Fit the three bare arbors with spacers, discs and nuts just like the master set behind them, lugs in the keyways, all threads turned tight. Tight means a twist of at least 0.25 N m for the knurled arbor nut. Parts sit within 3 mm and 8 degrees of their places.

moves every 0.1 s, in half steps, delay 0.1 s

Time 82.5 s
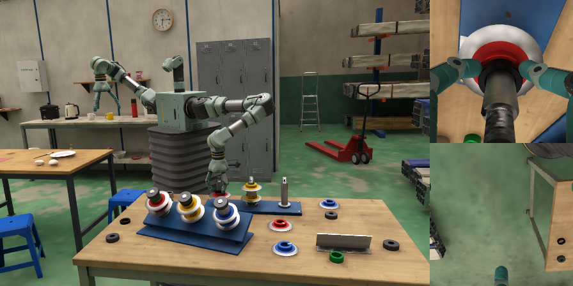C512 R341548729500600500569500428142t500418647i571541647m429541647e339495799 L500640626500600500553500415044t500529646i527485646m474484646e557546649

Lt500511500i509495500m491495500
Li507496500
hold
L501494501
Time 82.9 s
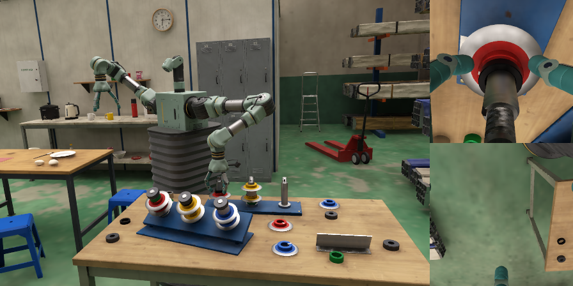C512 R341548729500600500569500428142t500418647i571541647m429541647e339496799 L500640627500600500553500415063t500540646i534480646m466480646e557546649

L501472501500498500500t500501500
L501446501e513494521
L500412503500494500500e519490532
L499390504500492500500
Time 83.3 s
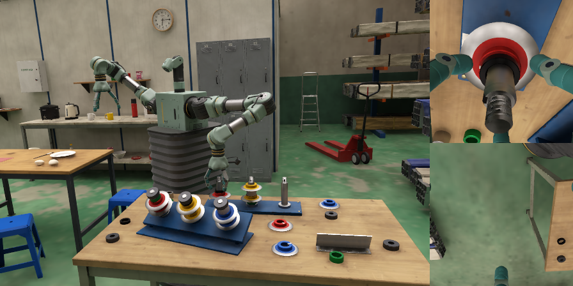C512 R341548729500600500569500428142t500418647i571541647m429541647e339496799 L501636626500600500554500416065t500541646i535480646m465479646e558545650

L493388504500488500500
L482404502500488500500
L456436499500488500500
L428468497500488500500
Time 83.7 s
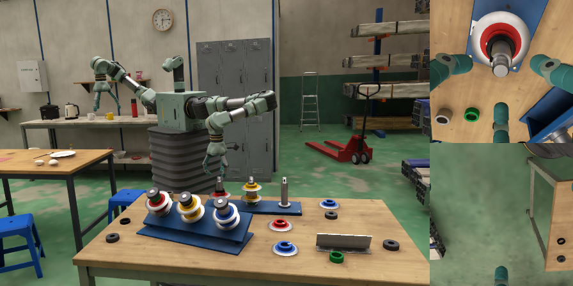C512 R341548729500600500569500428142t500418647i571541647m429541647e339496799 L499619626500600500559500419065t500541646i535480646m465479646e561543655

L395498494500488500500
L370516491500488500500
L354530490500490500500
L346534490500490500500
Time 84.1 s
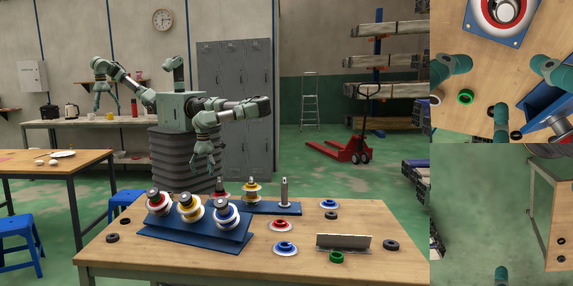C512 R341548729500600500569500428142t500418647i571541647m429541647e339496799 L482618625500600500564500423065t500541646i535480646m465479646e552548642

L343538490500488500500
L341538492499488501500
L341540492499488501500e339560420
L343538493499488501500
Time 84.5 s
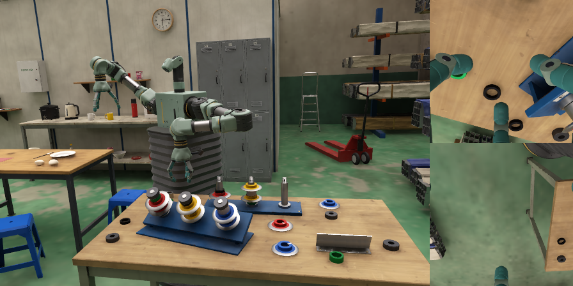C512 R341548729500600500569500428142t500418647i571541647m429541647e339496799 L456625623500600500569500428065t500541646i535480646m465479646e529559622

L350538492499488501500
L363538493499488501500
L391550495499488501500
L422564497499490501500
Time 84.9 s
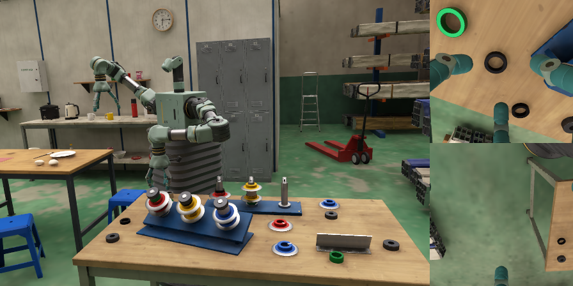C512 R341548729500600500569500428142t500418647i571541647m429541647e339496799 L431632621500600500574500433065t500541646i535480646m465479646e503568613

L458586498499490501500
L482602499500490500500
L496598501
L500580500499496501500
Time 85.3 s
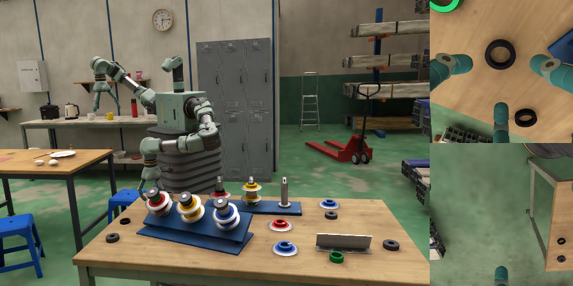C512 R341548729500600500569500428142t500418647i571541647m429541647e339496800 L423646620501600500578500437065t500541646i535480646m465479646e493576613

L501548501499498501500
L501522501
hold
hold
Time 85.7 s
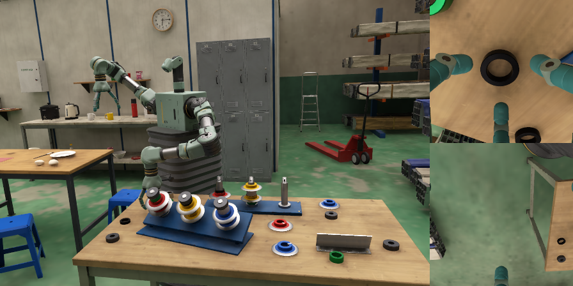C512 R341548729500600500569500428142t500418647i571541647m429541647e339496800 L423655620500600500579500438065t500541646i535480646m465479646e492582615

hold
hold
L501498501
hold
hold
L501498501
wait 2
L503508503
L504518504
